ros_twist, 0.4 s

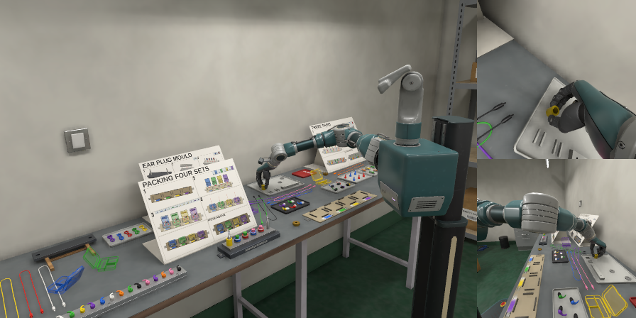R 473 -622 28, 0 0 -100, 58 -81 0, 16, tips 15 30 125, 24 61 126, 6 61 125, -10 40 66, -21 39 59. Base. Camera 617 1096 668, -1 -96 -27, -100 2 -5

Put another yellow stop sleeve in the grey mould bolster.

twist: {linear: {x: 0.000, y: 0.000, z: 0.042}, angular: {x: 0.00, y: 0.00, z: 0.00}}
gripper: {position: 0.000}
thumb: {thumb_x: 0.004, thumb_y: 0.025, thumb_z: -0.010}
index: {index_x: -0.003, index_y: -0.014, index_z: -0.006}
middle: {middle_x: 0.000, middle_y: -0.014, middle_z: -0.006}
ring: {ring_x: 0.000, ring_y: 0.000, ring_z: -0.010}
little: {little_x: 0.003, little_y: 0.000, little_z: -0.009}
cmd_vel: {linear: {x: 0.000, y: 0.000}, angular: {z: 0.000}}
